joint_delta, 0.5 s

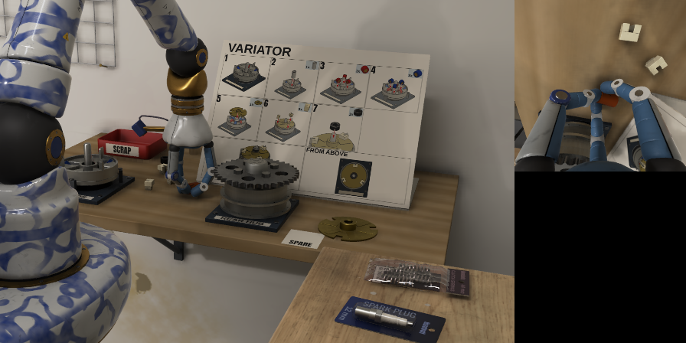R joints -20 26 -15 116 9 40 -2, 462 52 16, 0 -1 -100, 100 2 0, 7, tips 0 -5 140, 15 1 144, -15 1 144. Torso joints 506. Base. Camera -496 -750 473, 79 53 -32, 57 -82 3

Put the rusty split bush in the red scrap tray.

R470461483464484575569516t500511493i461490469m540490468 B500500500
